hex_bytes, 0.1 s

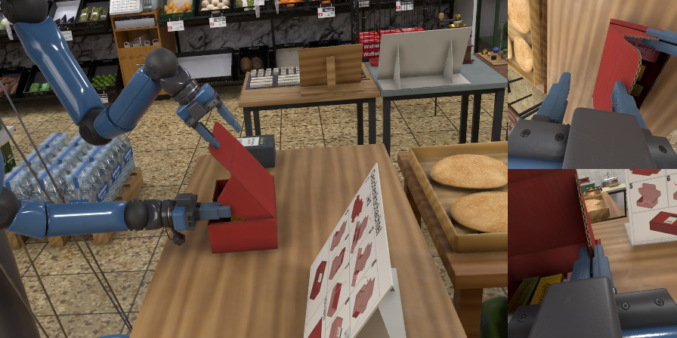R -129 624 1174, 100 1 -3, -3 1 -100, 7. L -112 452 1234, 57 82 -1, -82 57 2, 58. Base. Camera 1538, -4 41 91, 100 10 0

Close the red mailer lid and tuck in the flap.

803803812800800800DD480282E803800800800625800800800
